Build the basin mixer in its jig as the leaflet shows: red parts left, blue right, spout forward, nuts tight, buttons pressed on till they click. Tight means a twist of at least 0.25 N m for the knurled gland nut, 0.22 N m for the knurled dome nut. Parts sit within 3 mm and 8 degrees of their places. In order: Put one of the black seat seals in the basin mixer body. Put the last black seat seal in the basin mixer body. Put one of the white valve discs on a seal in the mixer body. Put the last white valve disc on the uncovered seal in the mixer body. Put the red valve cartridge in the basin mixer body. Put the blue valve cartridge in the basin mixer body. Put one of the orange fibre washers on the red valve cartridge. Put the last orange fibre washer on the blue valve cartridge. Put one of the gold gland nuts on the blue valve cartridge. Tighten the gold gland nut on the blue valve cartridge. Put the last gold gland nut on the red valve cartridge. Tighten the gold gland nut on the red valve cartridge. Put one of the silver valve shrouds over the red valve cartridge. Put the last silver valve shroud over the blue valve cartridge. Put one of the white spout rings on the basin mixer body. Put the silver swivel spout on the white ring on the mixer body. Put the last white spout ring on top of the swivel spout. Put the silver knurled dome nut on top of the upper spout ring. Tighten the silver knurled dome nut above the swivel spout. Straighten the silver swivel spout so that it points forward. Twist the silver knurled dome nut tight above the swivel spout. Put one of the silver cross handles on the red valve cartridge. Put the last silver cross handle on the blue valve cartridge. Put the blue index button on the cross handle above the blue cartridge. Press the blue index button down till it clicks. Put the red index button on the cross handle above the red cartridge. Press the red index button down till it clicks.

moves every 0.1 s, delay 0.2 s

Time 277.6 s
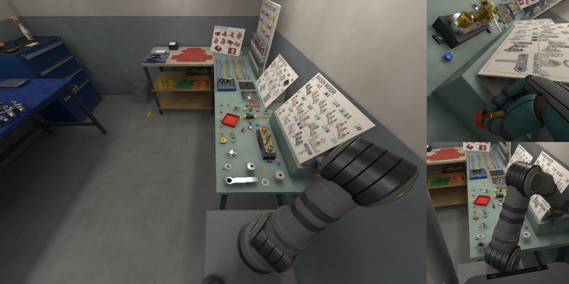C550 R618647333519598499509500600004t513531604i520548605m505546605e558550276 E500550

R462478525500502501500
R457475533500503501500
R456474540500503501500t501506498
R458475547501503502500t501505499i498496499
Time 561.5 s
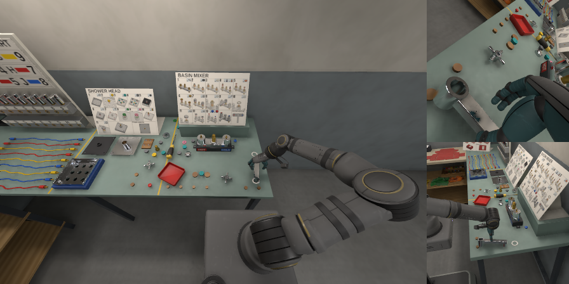C550 R560665345519598495403519516042t513512604i520566605m505566605e594576280 E500550

R496502502497502492500
R496503502497503492500
R496504502498503492500
R498509501498502494500
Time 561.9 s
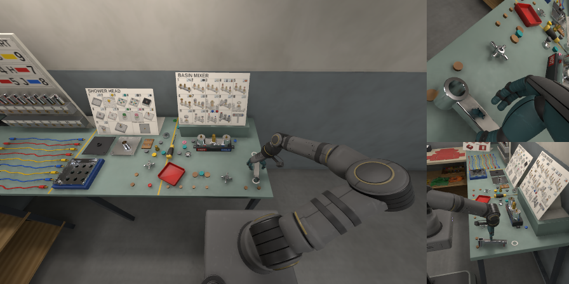C550 R559666345528596492406529517042t513512604i520566605m505566605e589573283 E500550

R499515500
R502519499e504510508
R503519499e505511506
R503513499e504508503
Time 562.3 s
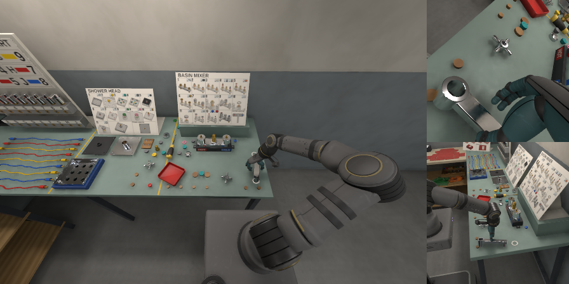C550 R559670345533594489408535518042t513512604i520566605m505566605e588573287 E500550

R502507500e502504502
Re501501500
hold
hold
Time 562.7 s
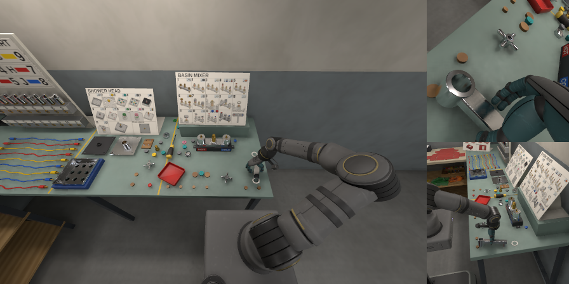C550 R560674345533594489408534518042t513512604i520566605m505566605e589575288 E500550

hold
Rt500506500i500494500m500495500
Rt500512500i500489500m500489500
Rt500512500i500488500m500488500
Rt500502500i500499500m500499500
Rt501510497i499497498m500499498
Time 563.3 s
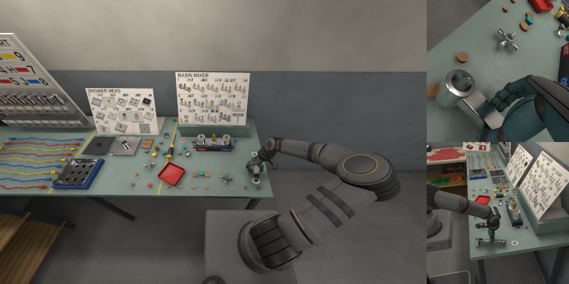C550 R560673345533594489408534518028t513518604i520559606m505559605e589575288 E500550

Rt502522492i499492496m500494496
Rt503528489i499487495m499489495
Rt502525491
Rt502526490i498483495m499486495
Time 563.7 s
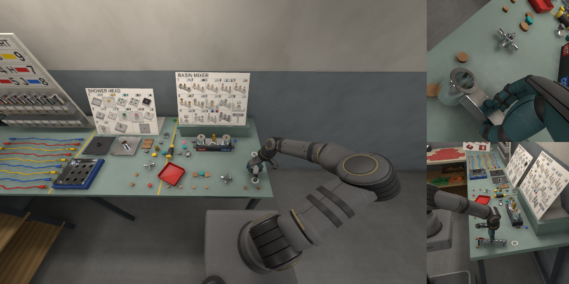C550 R560674345533594489408534518023t513523603i520558605m506558604e589575288 E500550

hold
Rt503527489
Rt503528489i498485496
hold
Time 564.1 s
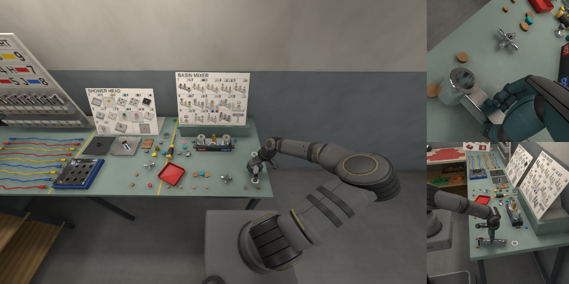C550 R560673345533594489408534518022t513522604i520557605m505557604e589575288 E500550

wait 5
R500497500
R500493500
R500489500
R500486500
R500483500
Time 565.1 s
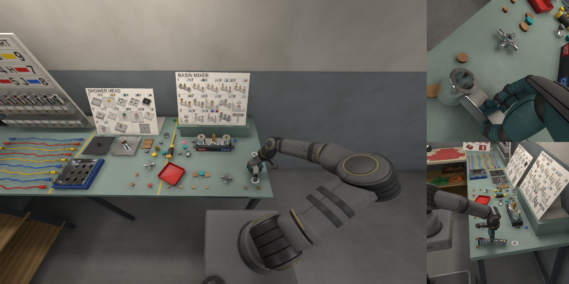C550 R560673345533594489408534518022t513522604i520557605m505557604e588574287 E500550

R500480501
R500484500
hold
hold
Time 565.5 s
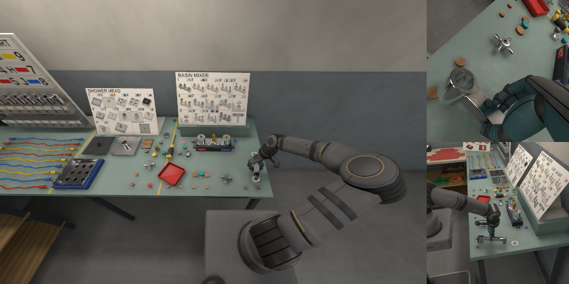C550 R560667345533594489408534518022t513522604i520557605m505557604e587571285 E500550

hold
hold
R497495502500504500500
R494490504501508501500
R490486507501514502500
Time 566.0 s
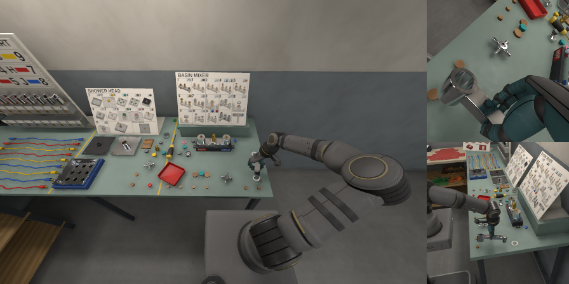C550 R560666345533594489408534518022t513522604i520557605m505557604e587571284 E500550

R488485508501518502500
R486485509501522503500
R485486510502523503500
R484486510502524503500
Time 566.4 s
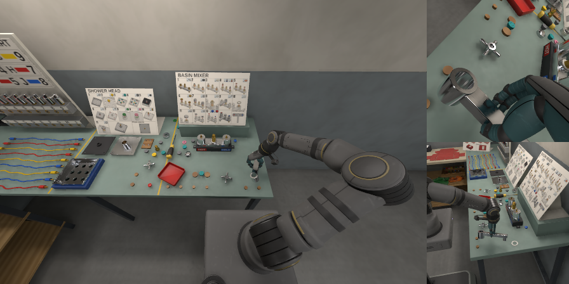C550 R556662346529594485411533533022t513522604i520557605m505557604e584567284 E500550

R484487510503524503500
R484488510503524503500t502528489i498484495
R485488510503524502500
R485488509503524502500
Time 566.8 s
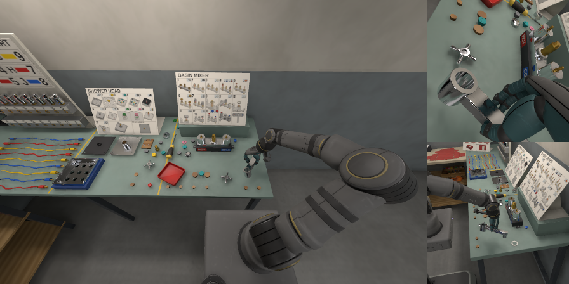C550 R551658350521596481423529557022t513522604i520557605m505557604e579562282 E500550

R484488509503524502500
R484489509503524502500
R485489510503524502500
R485489510504524502500
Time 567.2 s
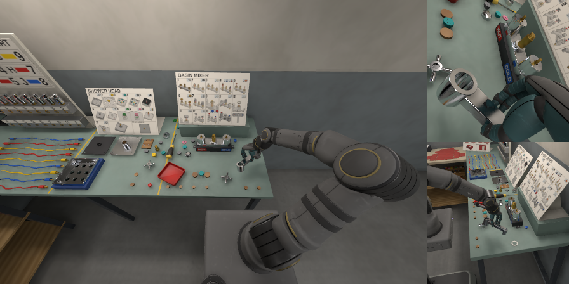C550 R545654353513597479441525577022t512522604i520557605m505557604e571557282 E500550

R484489509504524501500
R484490509504524501500
R484490509503524501500
R485490509504524500500
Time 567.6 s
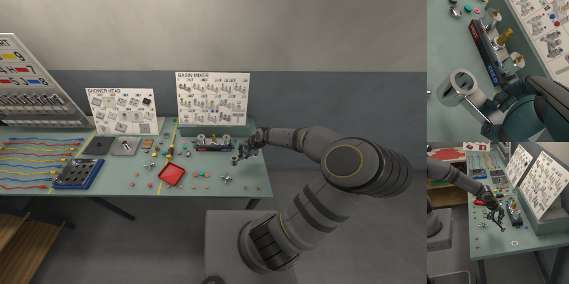C550 R540651356506598480465521591022t512522604i520557605m505557604e560552281 E500550

R484490509504524500500
R484490509504524500500
R484490510504524500500
R484489510504524500500
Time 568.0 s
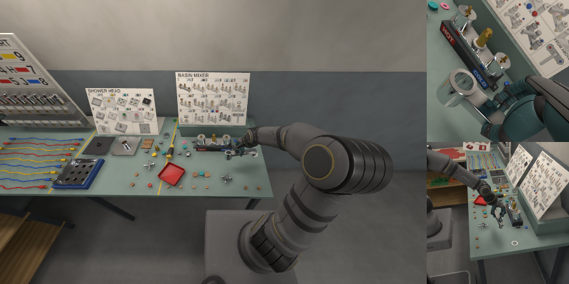C550 R534648359500599484494516598022t512522604i520557605m505557604e550549280 E500550

R484490509504524499500
R484490509504524499500
R484491509504524498500
R484491509504525498500
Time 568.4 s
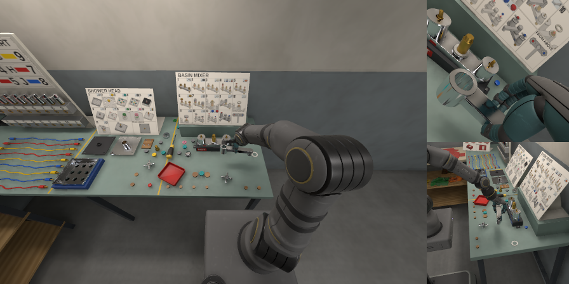C550 R528645362497599488521512597022t512522604i520557605m505557604e543549280 E500550

R484491509504525498500
R484492509503525498500
R483492509503524498500
R483493509503524498500
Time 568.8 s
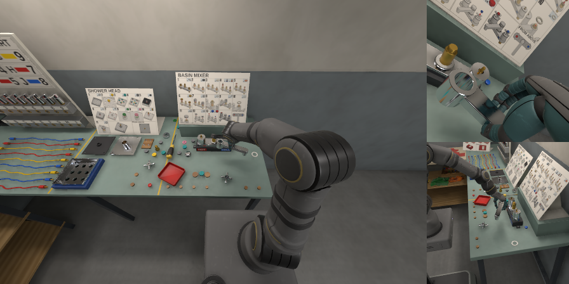C550 R523643365496600493545508589022t512522604i520557605m505557604e540550284 E500550

R483493509503524498500
R484493509503524498500e491512524
R484493509502524497500
R484494509502524497500
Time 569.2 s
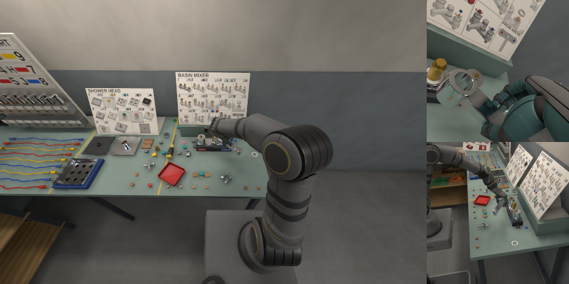C550 R517641368497600497568504574022t512522604i520557605m505557604e537553291 E500550

R483495509502524497500
R483496509501524497500
R483496509501523496500
R483497509501523496500
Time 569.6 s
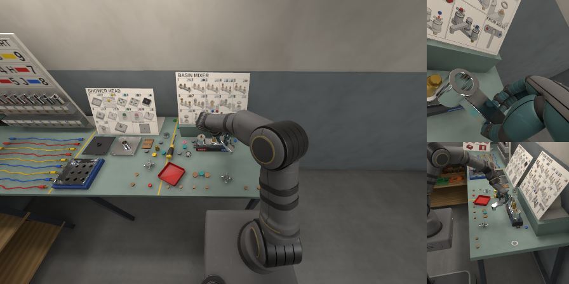C550 R511639371501600500587499549022t512522604i520557605m505557604e532559299 E500550

R484498509501523496500
R485500508501522497500
R487502507501520497500
R490506506500516498500
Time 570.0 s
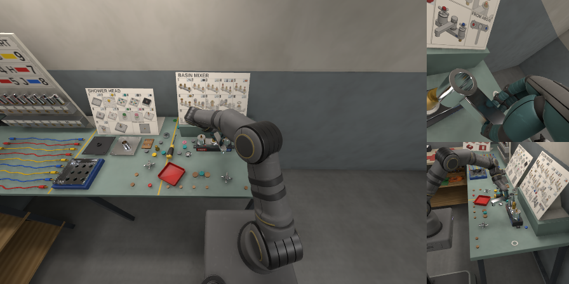C550 R506639374505600500596496527022t512522604i520557605m505557604e525568307 E500550

R493508504500511498500
R497506502500506499500
hold
hold
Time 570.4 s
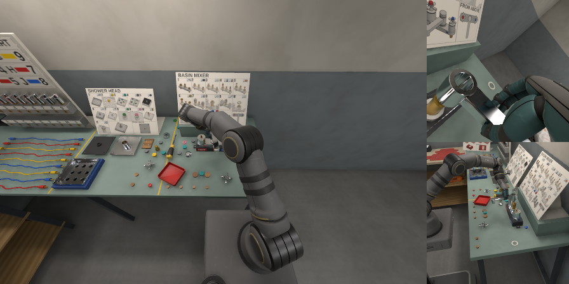C550 R503641376507600499599493509022t512522604i520557605m505557604e520576311 E500550

Rt504528488
hold
hold
hold
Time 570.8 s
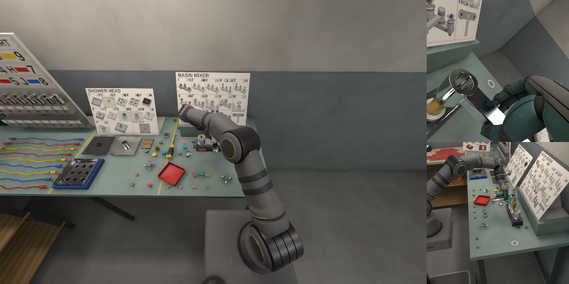C550 R503642376508600500599493508022t512522604i520557605m505557604e520576311 E500550

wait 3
R502506498505500500500
R503514496511500501500
R503520494515500501500
R503521494515499501500
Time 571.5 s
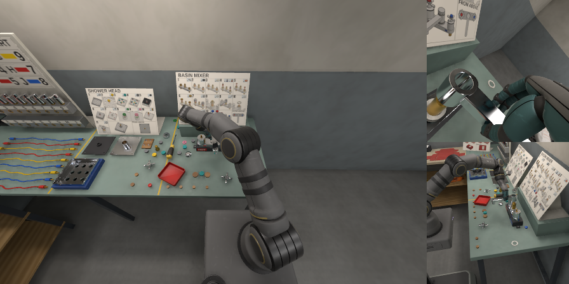C550 R503645375507600507599492508022t512522604i520557605m505557604e520574311 E500550

R502517495510499501500
R502511498
R501506499
R501504500
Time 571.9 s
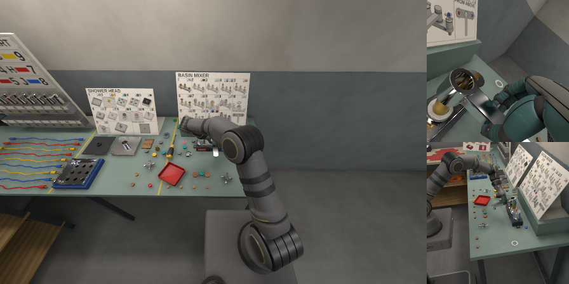C550 R503650375506598518599492508022t512522604i520557605m505557604e521571308 E500550

R500502501
R501500502498501500500
R500497503493501500500
R500495504489501499500
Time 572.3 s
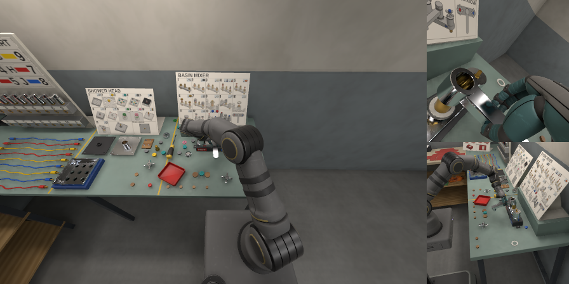C550 R503651375506598517599492507022t512522604i520557605m505557604e520572309 E500550

R500494505487501499500
R500495504488501499500
R501497503492500500500
R501498501496500500500
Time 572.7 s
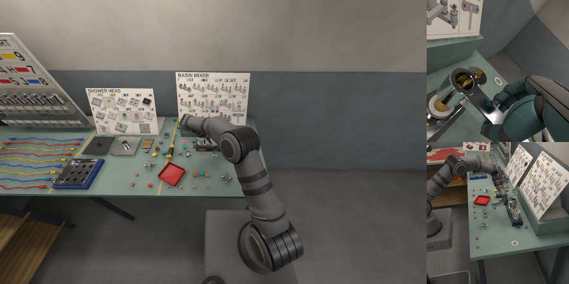C550 R503650376508600504599492507022t512522604i520557605m505557604e519577312 E500550

hold
R501498500
hold
hold
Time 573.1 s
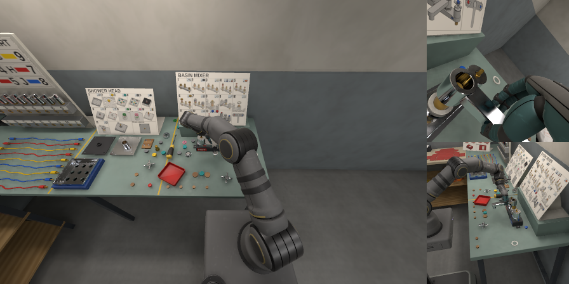C550 R503650376508600501599492507022t512522604i520557605m505557604e519578313 E500550

hold
R501503500497500500500
R501507501494500500500
R501511501493501500500
R501512501493501500500
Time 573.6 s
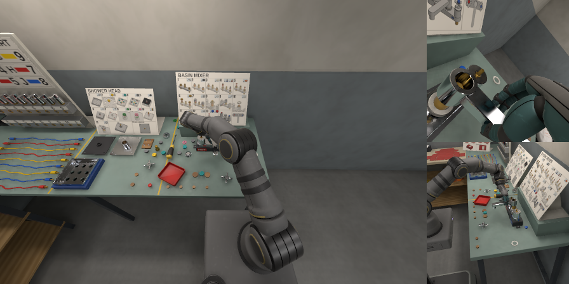C550 R503651376508600498599492508022t512522604i520557605m505557604e519580314 E500550

R501512501495501500500
R501511500496500500500
R500509500
R500507500
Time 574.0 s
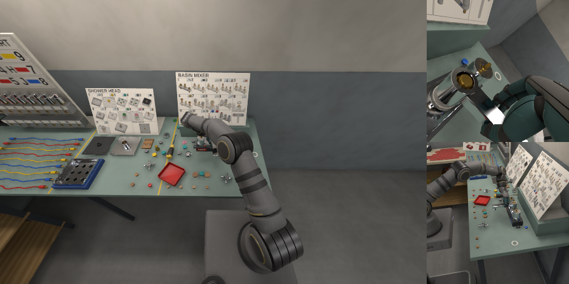C550 R503656376508599491599493507022t512522604i520557605m505557604e518585316 E500550

hold
R501501500
Rt504527489i498484494m500487495
hold
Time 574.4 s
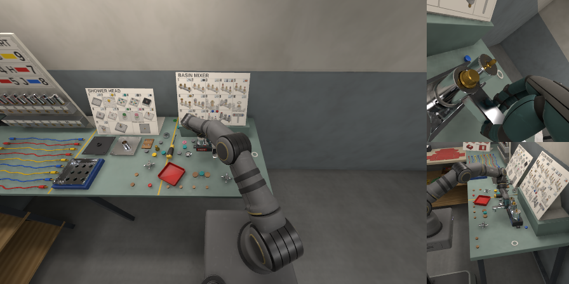C550 R503658376508599491599493507022t512522604i520557605m505557604e517586316 E500550

hold
R501500500t501515496i499492498m500494498
Rt499500500i500500501m499500500
Rt500499500i500501500m500501500
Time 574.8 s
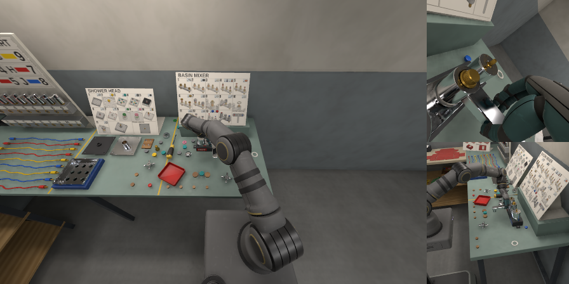C550 R503658376508599491599493508023t513522604i519557605m505557605e517586316 E500550

Rt500499500i500501500m500502500
R501499500t500499500i500502500m500502500
Rt500498500i500503500m500503500
Rt500495500i500505500m500504500
Ri501504500
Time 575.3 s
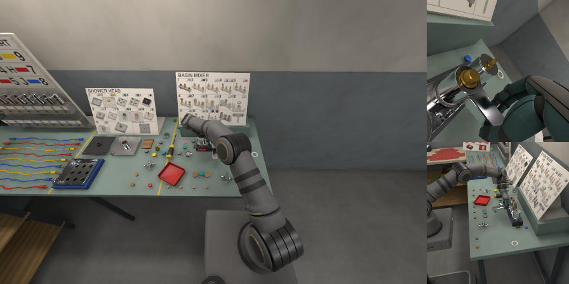C550 R503658376508599491599493508028t512519604i519559606m505560605e517587316 E500550

Rt500497500
hold
R501497500
R501492500
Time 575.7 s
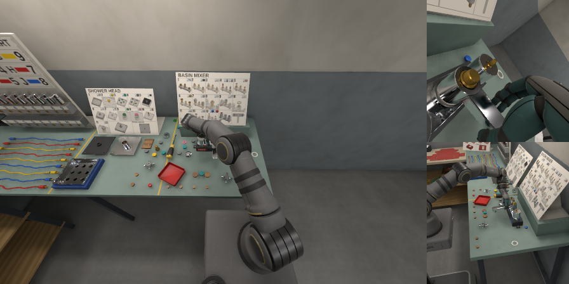C550 R503658376508599491599493508036t512515604i520564606m505563605e517587316 E500550

R501485500
R501479500e504493499
R501475500
R501473500
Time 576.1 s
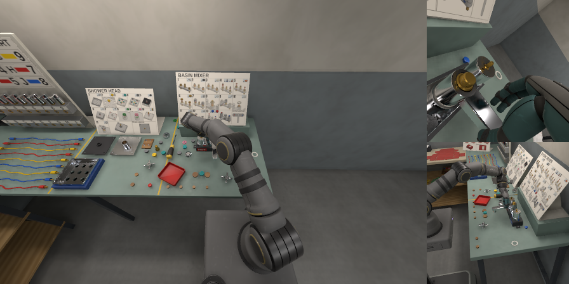C550 R503654376508599491599493508036t512515604i520564606m505563605e518585316 E500550

R501478500
R501486500
R501494500
hold
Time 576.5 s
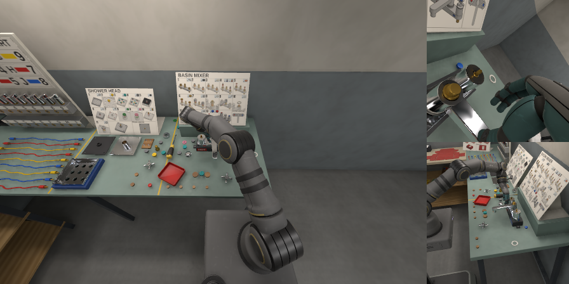C550 R503647376508599491599493508036t512515604i520564606m505563605e519582315 E500550

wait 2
Ri500501500
Rt500494501i498507501m500493497
Rt500485501i496516501m499481483
Rt500479500i494521499m500475468
Rt501481498i495517497m501483463
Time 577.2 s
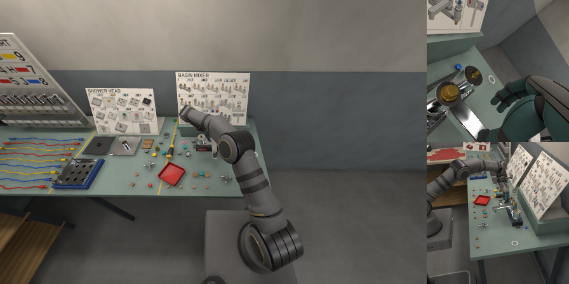C550 R503646376508599491599493508039t512511605i519568606m505559603e519582315 E500550

Rm501492478
Rm500499490
Rm500500496
hold
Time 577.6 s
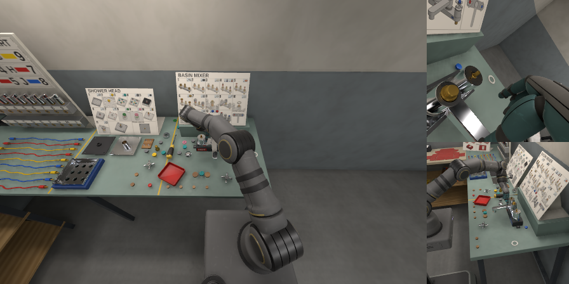C550 R503646376508599491599493508058t513491604i514586605m505536566e519582315 E500550

hold
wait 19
R507497499500497500500t499504501i499499500
R514496499500494500500t500509500i499494499
R526497500501489501500t500512496i500488491
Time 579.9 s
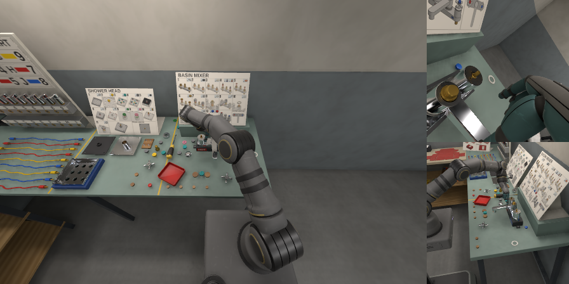C550 R503646376508599491599493508058t513490604i513585605m505537562e519582315 E500550

R537502500501485501500t500513489i500490490
R545506500502481502500t500511487i500491487
R550510499502479502500t500507495i500499499
R551512499502477503500t500508500i501491497m500500498
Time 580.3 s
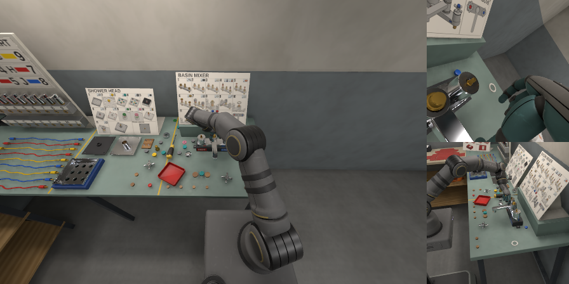C550 R514647377508599493597493523035t513507595i513571595m505537562e526572311 E500550

R552514499501477503500t500502497i500498497m500499500
R552516499501477503500t500504498i501496499m500500499e530479482
R552517499501477503500t501512496i502489495m500500498
R552518499501477503500t500498499i500502499m500500501
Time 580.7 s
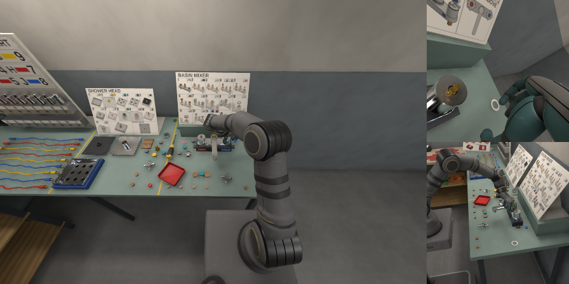C550 R530651377507600497588496548026t513512592i513566592m505536562e536563305 E500550

R551518499501478503500
R551520499501478503500m500500502
R551521499501478503500t499497499
R548522499500479503500
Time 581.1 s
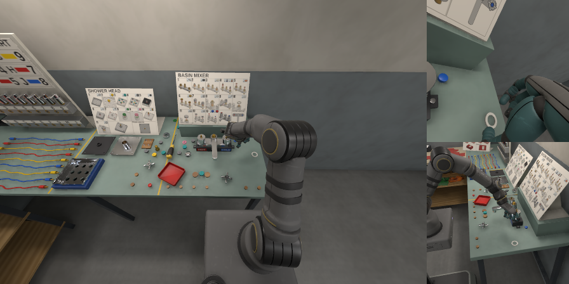C550 R547657377504600499573498569028t513512591i513567591m505536562e544559300 E500550

R544522499500481503500
R534521499500485503500
R525519499500489502500
R514512499
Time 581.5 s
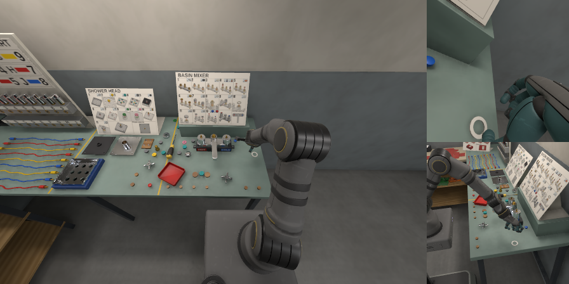C550 R562665377501600500555500583029t513511590i513568591m505536563e550560301 E500550

R506506500500497500500
hold
hold
hold
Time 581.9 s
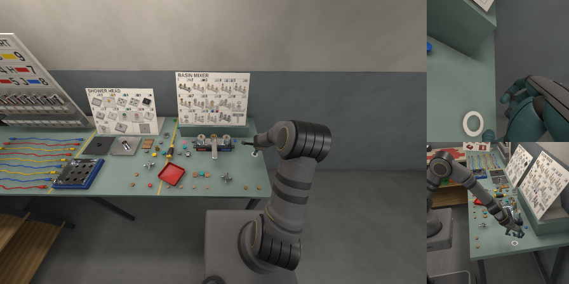C550 R565668376500600500551500586029t513511590i513568591m505536563e551561302 E500550

hold
hold
R500499501
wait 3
R500511501
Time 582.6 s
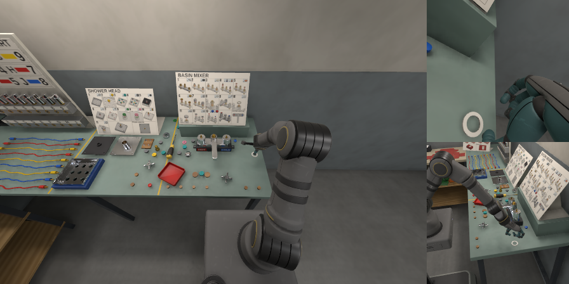C550 R565668377500600500551500586029t513511590i513568591m505536563e551561302 E500550

R500521502
R500531503
R500534503
R500529502
